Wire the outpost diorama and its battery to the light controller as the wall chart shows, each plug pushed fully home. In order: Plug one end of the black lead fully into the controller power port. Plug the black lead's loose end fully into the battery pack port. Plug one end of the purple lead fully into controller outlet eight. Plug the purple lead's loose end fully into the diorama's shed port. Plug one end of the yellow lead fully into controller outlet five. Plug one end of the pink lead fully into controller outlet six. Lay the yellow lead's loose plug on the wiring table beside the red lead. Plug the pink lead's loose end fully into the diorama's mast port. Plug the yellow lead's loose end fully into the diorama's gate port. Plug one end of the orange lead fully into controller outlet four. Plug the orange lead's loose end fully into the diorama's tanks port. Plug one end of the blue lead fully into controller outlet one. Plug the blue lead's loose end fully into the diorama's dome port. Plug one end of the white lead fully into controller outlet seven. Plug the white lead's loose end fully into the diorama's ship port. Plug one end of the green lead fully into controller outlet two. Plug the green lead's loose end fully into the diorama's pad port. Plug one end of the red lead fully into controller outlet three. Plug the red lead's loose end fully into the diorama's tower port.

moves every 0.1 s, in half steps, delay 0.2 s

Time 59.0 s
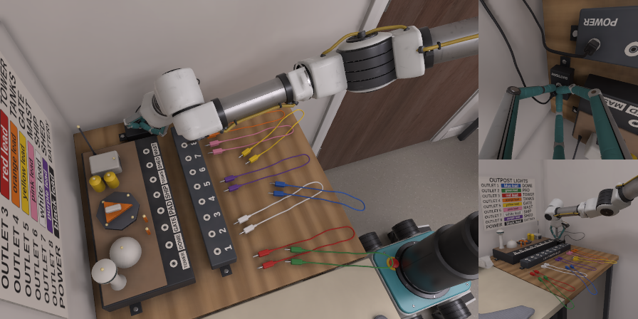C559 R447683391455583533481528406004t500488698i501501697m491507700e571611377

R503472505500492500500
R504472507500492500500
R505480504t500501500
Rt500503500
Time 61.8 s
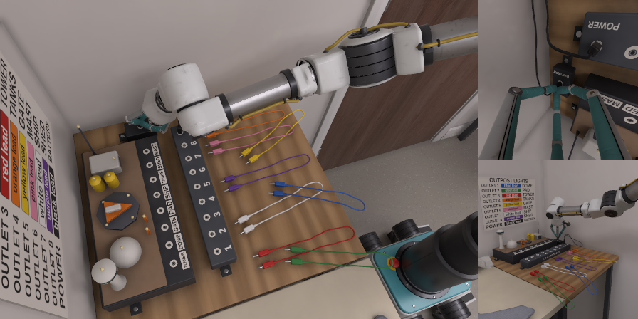C559 R448681390453582531485528405000t500491698i500501698m493500699e573613381

R506496498t500503499i499499498m507500498
R510484493t500497501i507504501m499505500e501496516
R518470488t500493501i512507501m494508500e504500528
R531444482i511506501m492507501e510504541
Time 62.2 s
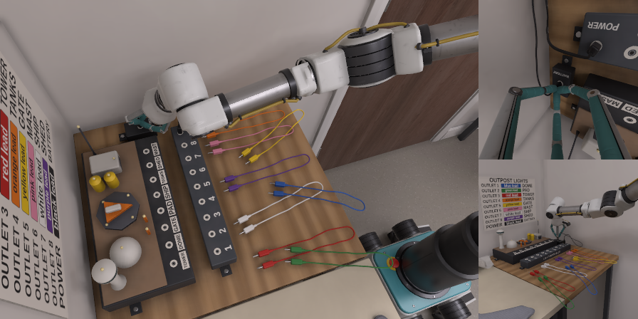C559 R448681390453583531486528405000t500491698i501501698m493500699e573613382

R543426474
R543410471498502501500
R544408473493508504500
R548424471481524511500
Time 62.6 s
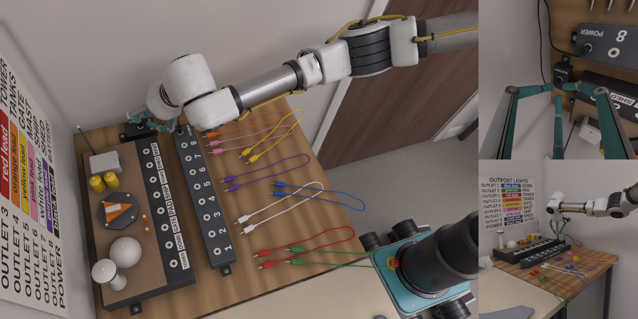C559 R452673388453583531486527405018t500484699i513508699m486508700e575614389

R557450467465540516500
R570474461449558524500
R581488456437572528500
R590496452430580528500
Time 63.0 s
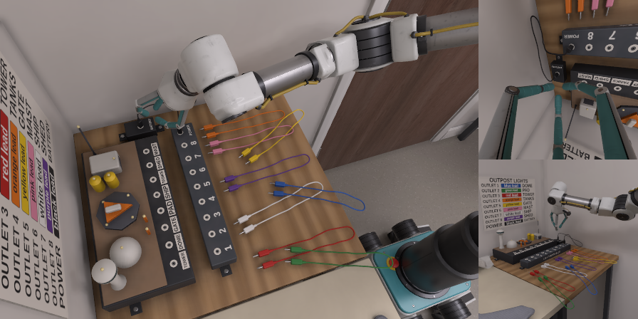C559 R462659381452583527468512406020t500484699i514508699m486508700e579617396

R592496451426584525500
R593498448423586522500
R593498448424586519500
R594498450422584516500
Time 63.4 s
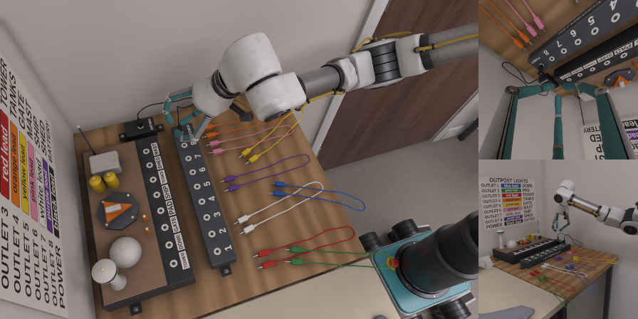C559 R477659372447584514430466437020t500484699i514508699m486508700e590632397

R594498450422584513500
R594498450420584510500
R591502449420582505500
R588520451422578502500
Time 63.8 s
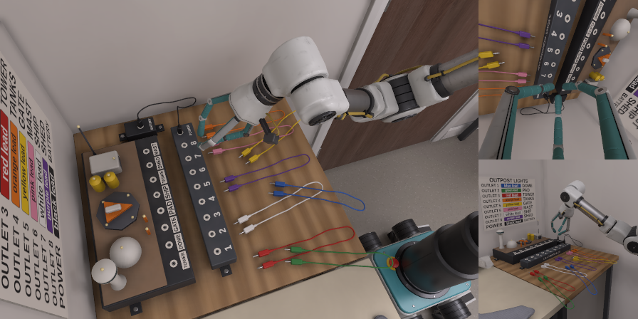C559 R491659363443582503418444494020t500484699i514508699m486508700e605648386

R581540456428570500500
R566570466444556499500
R547590476460540498500
R527602487477522498500
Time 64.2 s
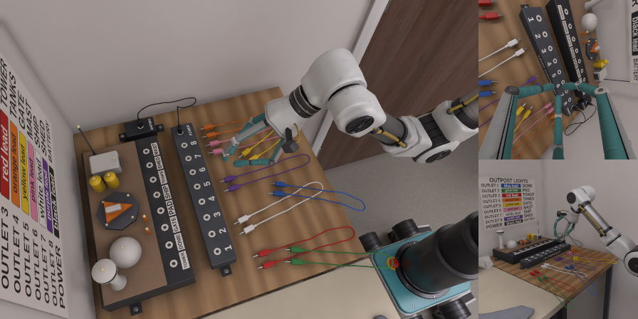C559 R508663352439579490435458563020t500484699i514508699m486508700e623659365

R513600494
R505578497
R503552498
R502526499
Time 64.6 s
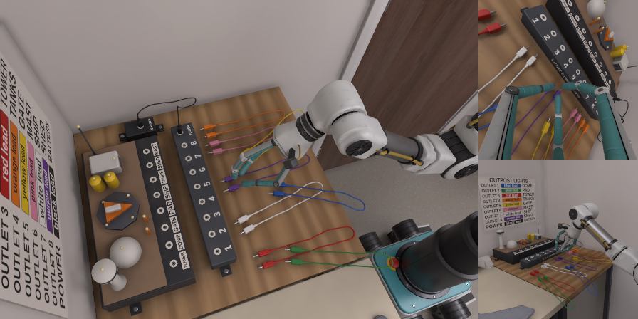C559 R513681350439578487444469577020t500484699i514508699m486508700e639663357

hold
R502500499
hold
hold
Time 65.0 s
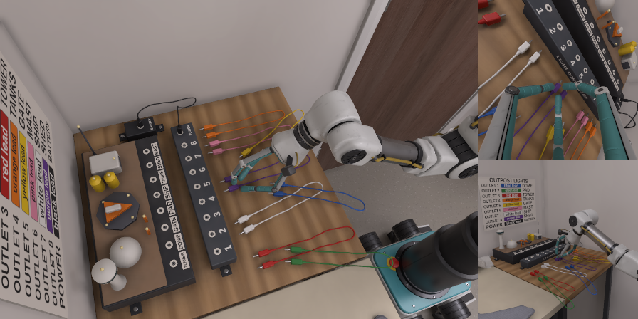C559 R513686350439578487444469577020t500484699i514508699m486508700e642663358

hold
hold
R499498498
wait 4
R498508504
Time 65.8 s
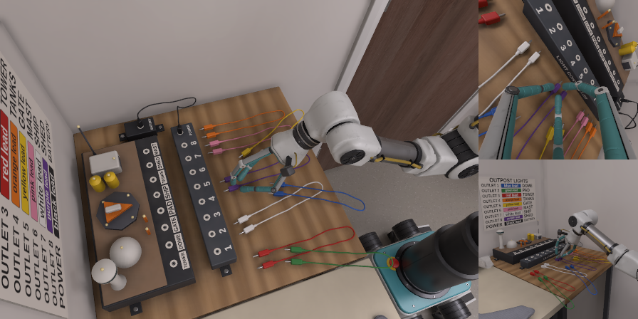C559 R512686350439578487444469577020t500484699i514508699m486508700e642663358

R493520507
R489528505
R487526499
R489516495
R494508494
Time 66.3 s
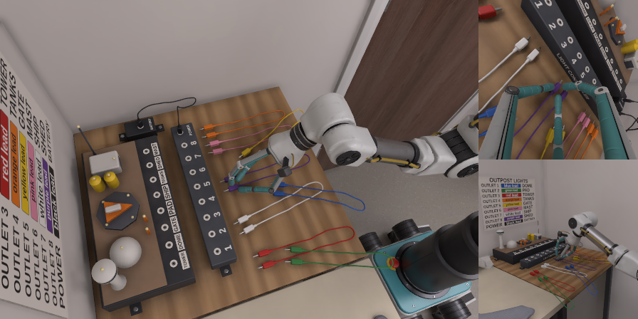C559 R511690351439578487444469577020t500484699i514508699m486508700e641663358

R498502497
Rt500499500
hold
R502500499t500501501i498499500m502498500
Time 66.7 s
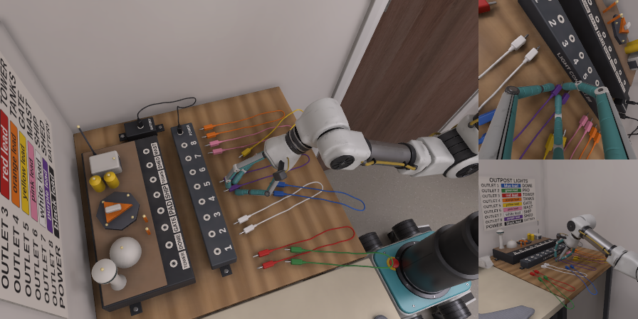C559 R509692350439578487444469577019t500485699i514508699m486508700e641663358

Rt500503501i496498500m504497500
Rt500504500m504497500
Rt500505500i496498500m505497500
Rt500500499i496498500m500500499
Rt500499500i496498500
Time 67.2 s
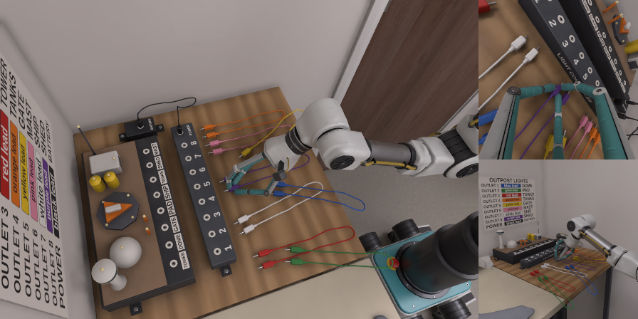C559 R509692350439578487444469577013t500487700i511506699m489507700e641663358

Ri496497500m499499499
Rt500502500i497498499m504497499
Rt500507498i492496497m509494497
Ri492495496m510494497
R502498499t500507498i491495496m509494497
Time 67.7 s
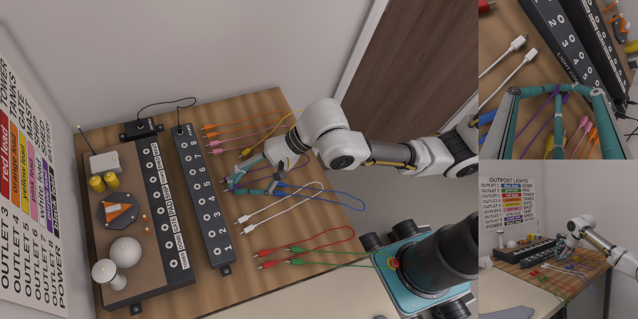C559 R509692350438578487444468577011t500487700i508504700m488507699e641663358

R502492499t500508497i490494496m510493496e497500509
R502482499
R502468499i493496497m509492496
R502456499t500505499i499500500m506493497
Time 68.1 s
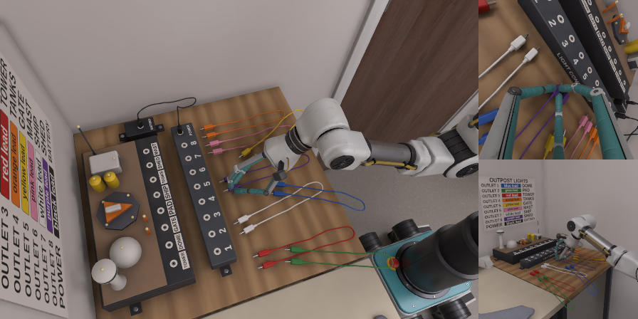C559 R509692350438578487444468577007t500489699i506503698m491507699e641663359

R503456498i502501501m506492497
R503464498m505491497
Rt500505498
R502488499
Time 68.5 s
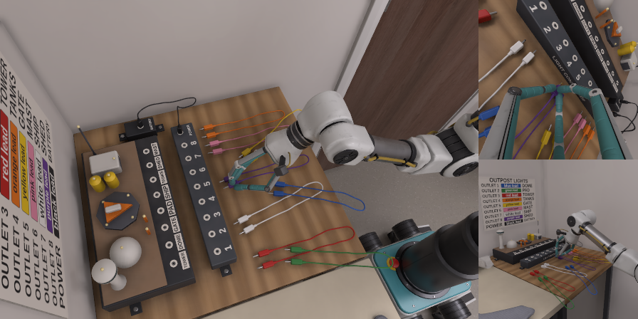C559 R509686350439578487444469577005t500489699i504502698m491507699e639663359

hold
hold
hold
R502478499t500508497i498499499m507490496
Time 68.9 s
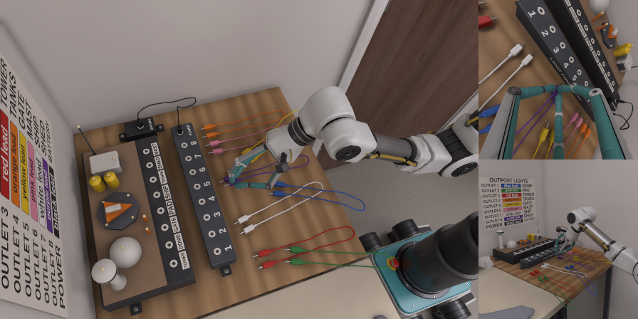C559 R509683350439578487444469577006t500488699i505502698m491507699e638662358

R500454500503498501500t500509497i495498498m509488495
R497418502509488503500t500510497
R491396508519476504500i496498499m510487495
R481390518536456507500i498499499
R472404526553438511500m510487494
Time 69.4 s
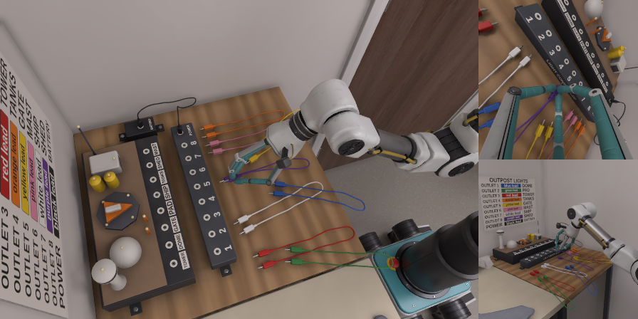C559 R509677350438578487443467575004t500489699i503502697m491506699e635662359

R464438533568422512500t500510496
R459468537575412512500
R458490538578408513500
R456496539578406513500t500513496i497498499m512485493
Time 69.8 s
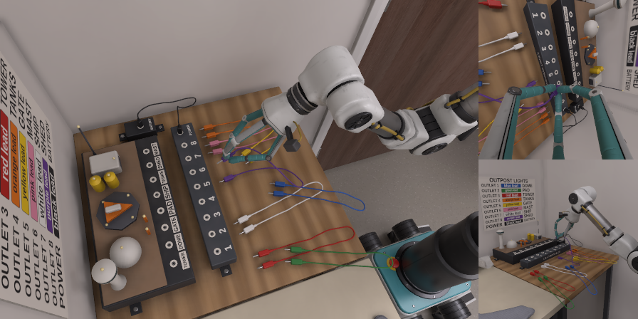C559 R504660355438577489426445538004t500488699i503502697m491506699e621658374

R458496538580406512500t500514495i495497498m514484492
R458496538579406510500i495496498m515483491
R458496535579406510500
R458496538580406509500m514483492
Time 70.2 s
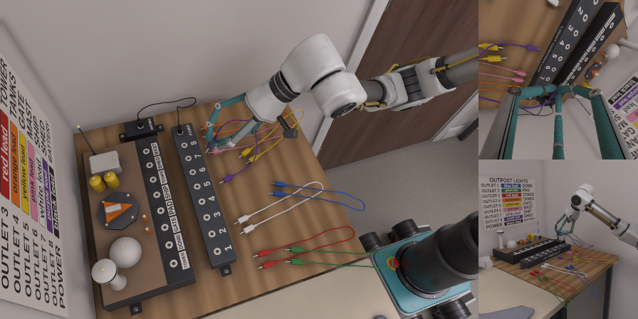C559 R495659362437578492429439464004t500489699i503502697m491506699e613648399

R458498538580406509500i496497499
R458496538579408507500
R461496535574414506500
R464498533568422505500
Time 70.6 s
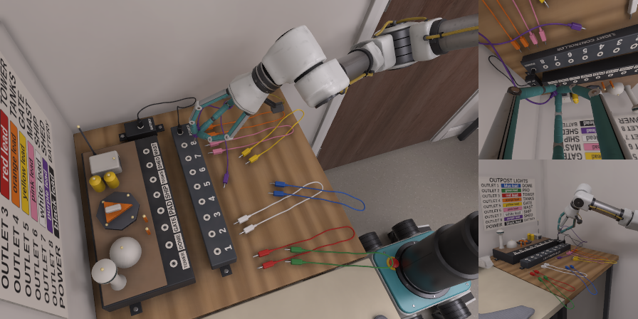C559 R487659369437578495471471409003t500489699i502501697m491506699e606633418

R473514525554438505500t499514495i497498499
R482534517538456503500
R493562507520476501500t499512496i499499500m512486493
R497578502510488501500t499510497i501500500m510488495
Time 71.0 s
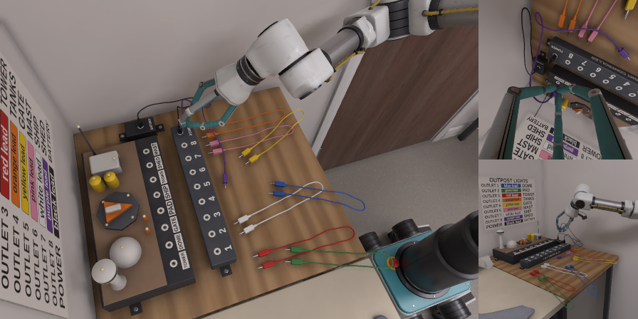C559 R480660376436577497519513403003t500489699i502501698m491506699e601620427

R502578499t499510497
R504562499t499511496m511487494
R504534499t499511496
hold
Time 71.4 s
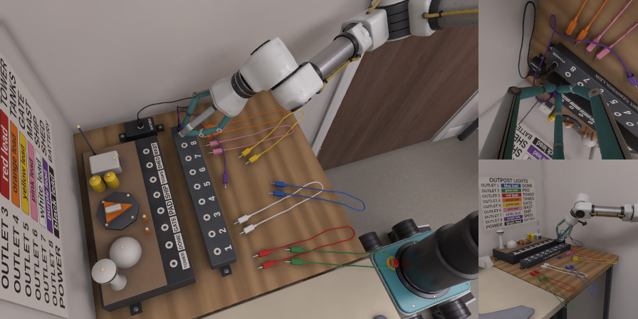C559 R478671377437577498530522407004t500488699i503501698m491506699e602622426

hold
R503498498
hold
hold
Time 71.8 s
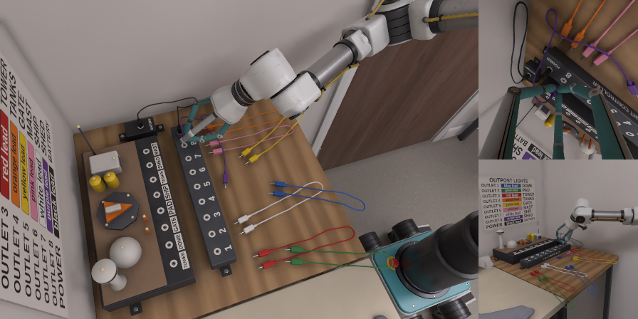C559 R479677377436577497530522407004t500489699i504502698m491506699e603624426

R502498499503500498500
R501500497507500496500
R501502497507500496500
R502504496
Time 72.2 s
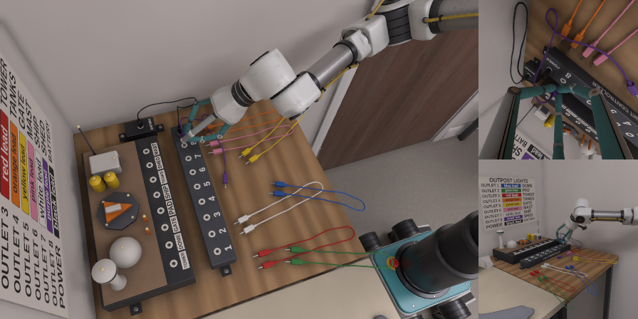C559 R479677377437577498530522407004t500489699i504502698m491506699e603624425

R503506498
R504508499
R504510499
R504510499
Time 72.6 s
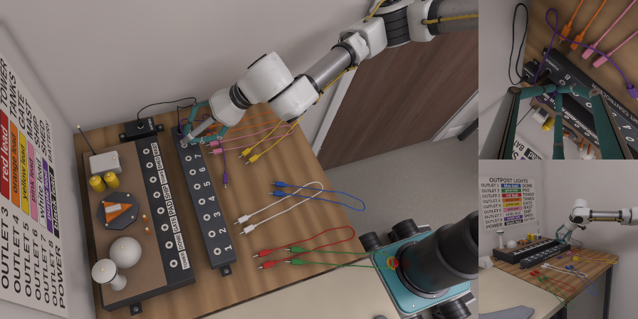C559 R479679377438579500531524408004t500489699i504502698m491506699e602624424

R506512498
R504514499t499512496i498499500m513486493
Rt499513495i497498499m514485492
Rt499514495i495497499m515484492
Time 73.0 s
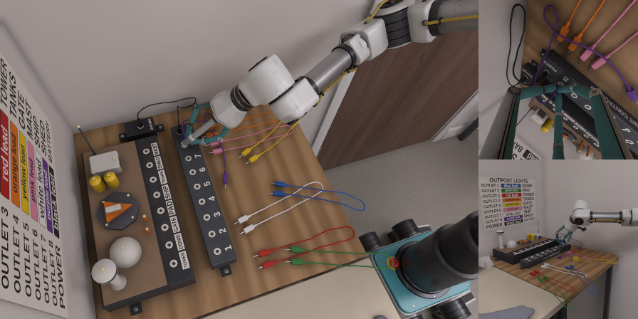C559 R479681377438578500531524408004t500489699i504501698m491506699e602625424

Rt499514495
Rt499514495i497498499
Rt499514495
Rt499510496i498499499m511488494
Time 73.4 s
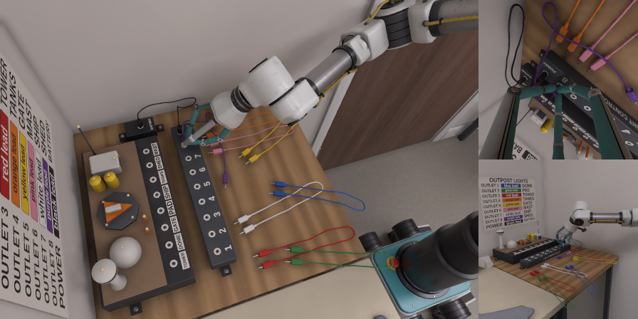C559 R479681377438578500531524408004t500489698i503501698m491506699e603625424

R502500499t500503499i499499500m504496498
R502496499t500499500i501500500m499500500
Rt500499500i501501500m499501500
R502494499t500499500i502501500m499501500
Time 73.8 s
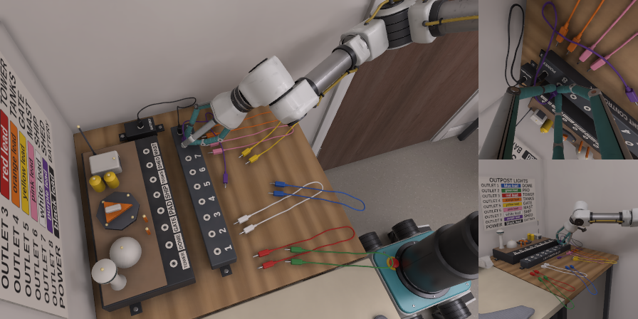C559 R479681377438578500531524408004t500488698i503501698m490506699e603625424

R499486498504500495500t500498500i503502500m499501500
R494476499508498490500m499500500
R493470497509498489500
R496472498509498489500i505503501
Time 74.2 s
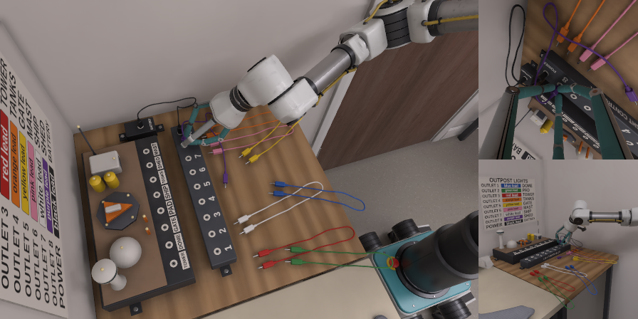C559 R479680377439580501531525408010t500486699i505502698m488508699e602625423

R499480498507498493500t500502500
Rt500501500i505503501
R502494499t500500501i503502501
Rt500500501i499500501m501499501
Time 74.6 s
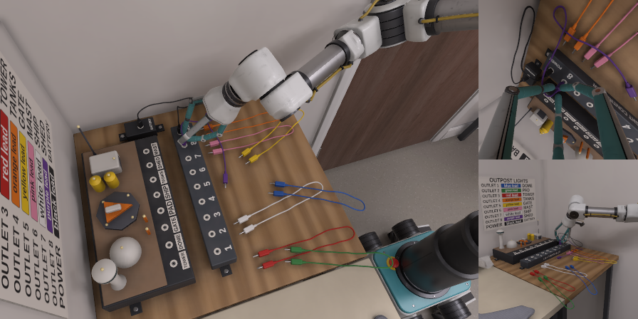C559 R478677377444583504534527410013t500485699i509505698m488507699e597622421

Rt500503501i497499501m503498501
Rt500505500i496498500
Rt500505500i495497500m505497500
Rt500506500i495497500m505497500
Rt500505500i495497500m505497500
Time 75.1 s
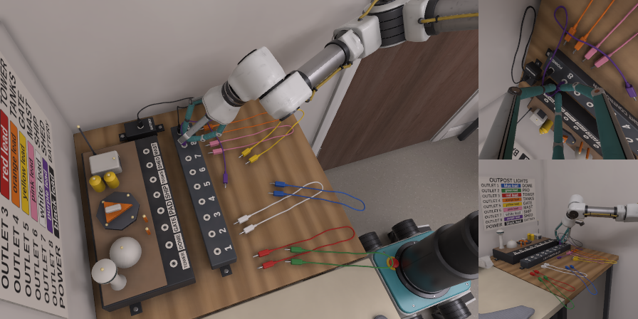C559 R478677377444583504534528410009t500488700i509505700m490506700e597622421

Rt500502499i497498498m504498498
Rt500506497i492496496m509494495
Rt500510495i487493493m514491492
Rt500507497i491495496m509494496
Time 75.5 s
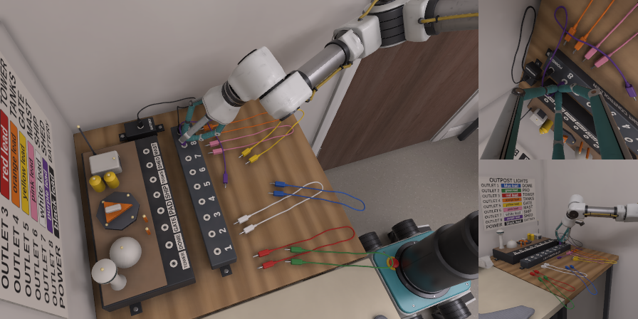C559 R478676377444583504534528410002t500492700i505503700m493505701e597622421

R502498499
R503504498t500506498i491495496m510494496
R503510498t500502501i497499501m498501501
R506514498
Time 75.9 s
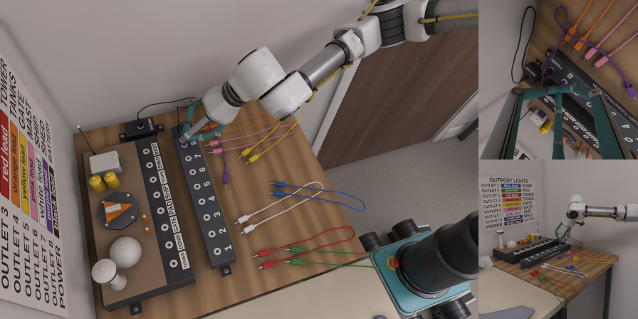C559 R478677377444583504534528410000t500494698i504502699m495503699e597622421

R507518500t500497501i497498501
R509520499t500501500i499499499m501500500
R508524497t500506498i493496496m508497497
R508526497t500509497i491495495m510496496
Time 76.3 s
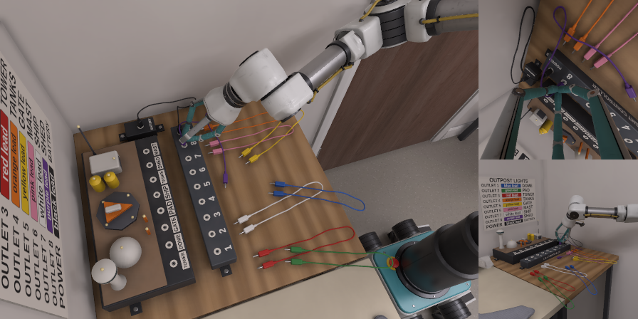C559 R478677377444583505534528410000t500493699i503502700m492503700e597622421

R508528497i492495496
R506526498
R504520499
hold
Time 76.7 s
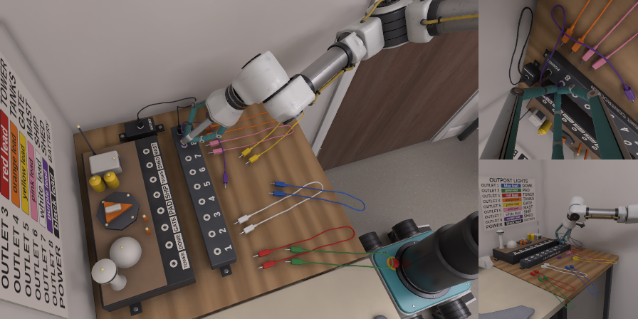C559 R479679377443582505534528410000t500492699i501502698m492503699e598623421

hold
R504508499t500507498i495496498m509497497
R503496498t500501499i502500499m503500498
R509484499t500494500i510505501m496504500
R519470497501502497500t500491500i513506501m493505500
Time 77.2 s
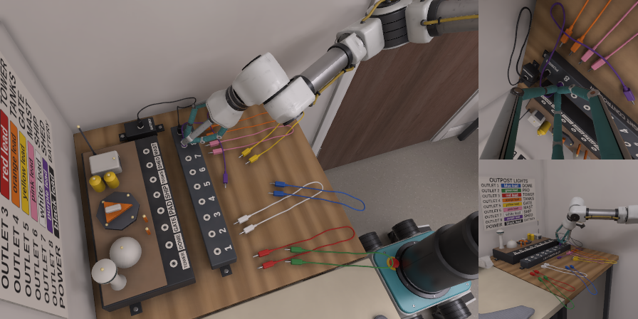C559 R479679377443582505534528410000t500492699i501502699m492503699e598623421

R533446495500510500500t500491501m492505501
R545426492500518500500t500496501
R547412491496528498500
R542410487491538494500
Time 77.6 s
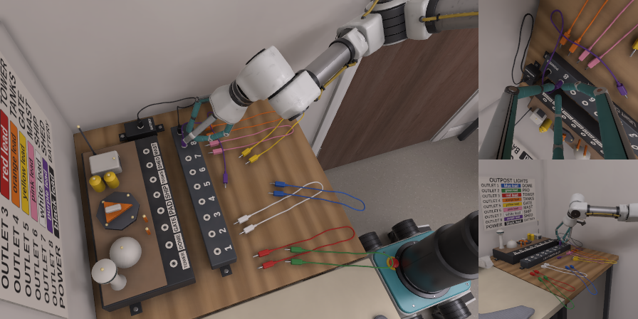C559 R483673377445583506531528409019t500483699i513508699m486508699e598621423

R534430482480556484500m501500500
R525456476467570476500
R523480473457580471500
R524490472450584468500
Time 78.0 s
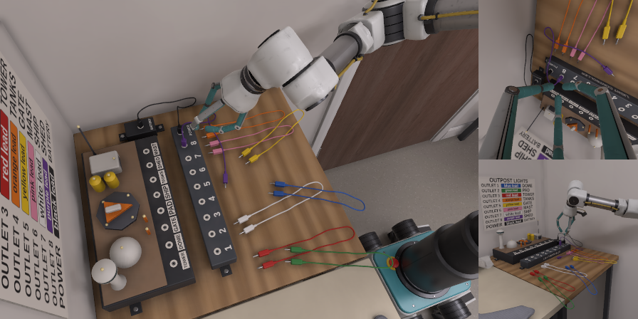C559 R490660375452587513507519402020t500483700i514508699m486508699e596620421

R528494474444582470500
R528494477439578473500e496512476
R530498480432574473500e512502518
R531500482426570472500e528512527
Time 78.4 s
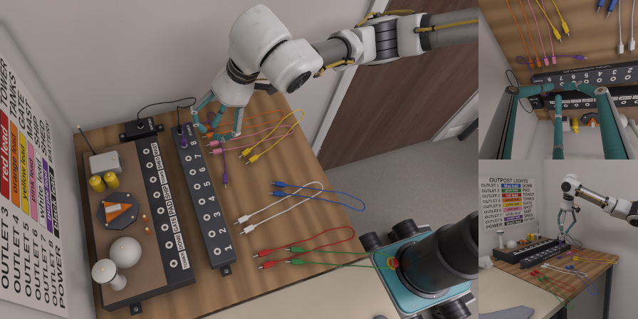C559 R495659370471596505463494407020t500483700i514508699m486508699e590624408

R531518485418564468500
R531542485415558466500
R526572488425546466500
R519592489442532471500
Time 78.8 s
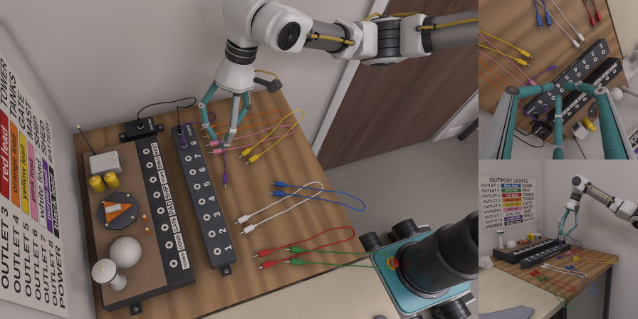C559 R501661364485593465422467447020t500483700i514508699m486508699e594627410

R512604492465516480500
R507602496
R503578498
R503550498498500501500
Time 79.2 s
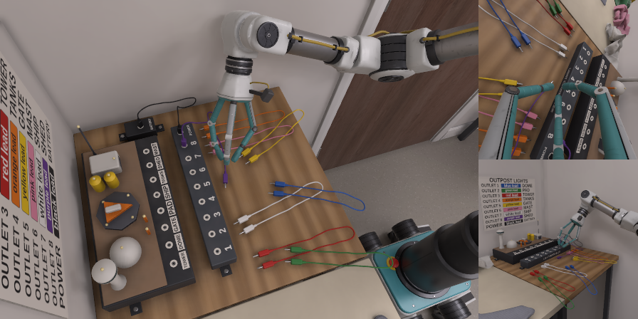C559 R505677360491578438409469474020t500483700i514508699m486508699e602637408

R504524499
hold
R503500501
hold
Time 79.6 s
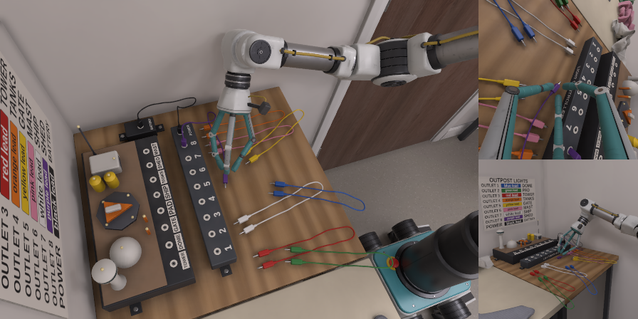C559 R505686360491577437408469475020t500483700i514508699m486508699e604639406

hold
R495508496
R491520494
R494526487
R499524484
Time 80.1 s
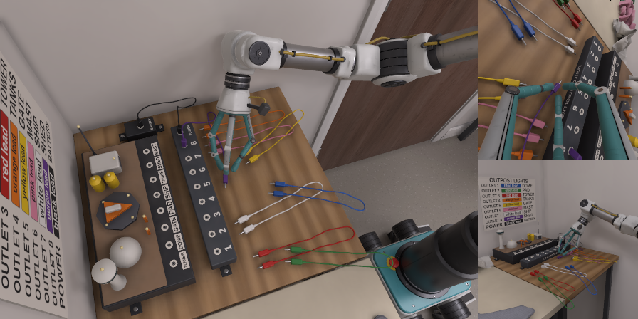C559 R504687360491577437409469475020t500483700i514508699m486508699e604639406

R502516484
R502508489
hold
R502500496
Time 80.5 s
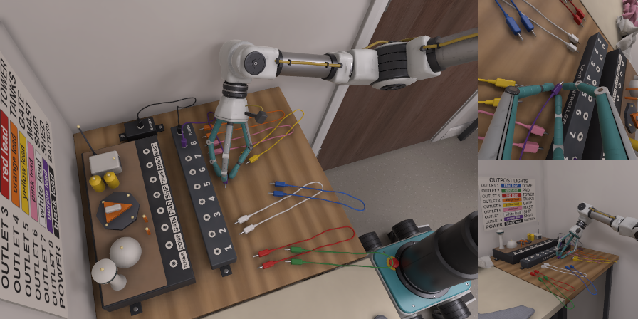C559 R503692358491577437409469475020t500483700i514508699m486508699e603640404

Rt500503500i498499500m501499500
Rt500505500i496498500m503498500
Rt500505500
Rt500505500i496497500m503498500
Rt500499500i496497500m499500500
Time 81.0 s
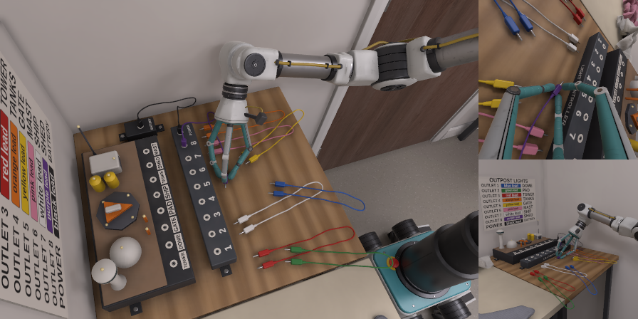C559 R503692357491577437409469475015t500487699i512507699m487508699e603640403

Ri496497500
Ri496498500
Rt500504499i497499499m503497499
Rt500509497i492496496m509494497
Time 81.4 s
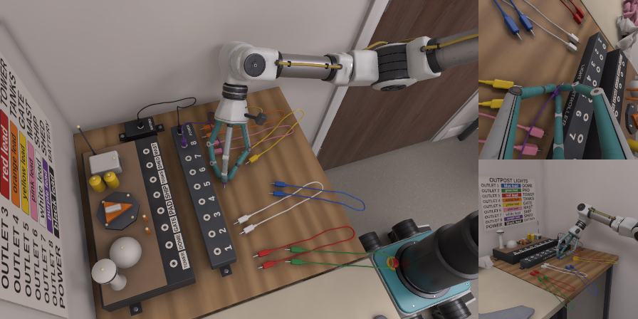C559 R503692357491577437409468475012t500488700i508504700m487508699e603640403

Ri491495496
Ri491495496m509494497
R503492501t500508497i491495496m510493496
R503482501t500507498
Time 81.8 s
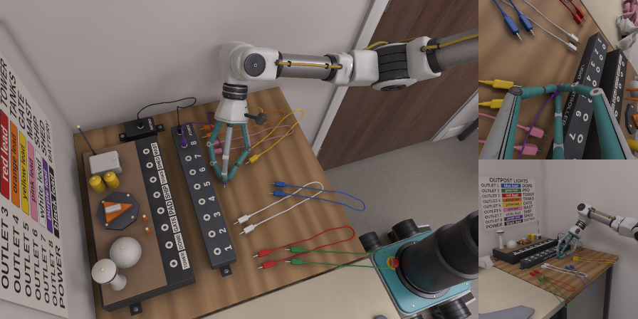C559 R503692357491577437409468475009t500490699i507504699m488507699e603640403

R503468501t500506498i495497498m508493497
R503456498t500505499i500500501m506493497
R503456498i501501501
R503462498
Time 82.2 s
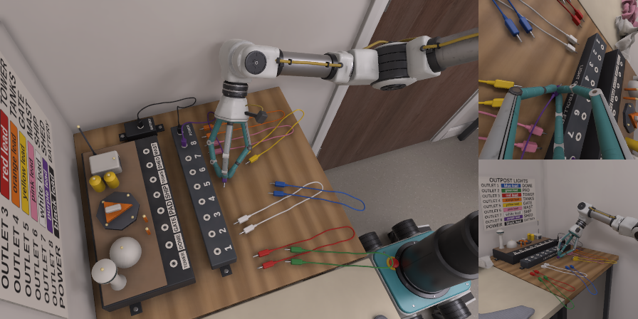C559 R503690358491577437408469475004t500490699i503502697m489508699e603639404

R502476499m505492497
hold
hold
hold
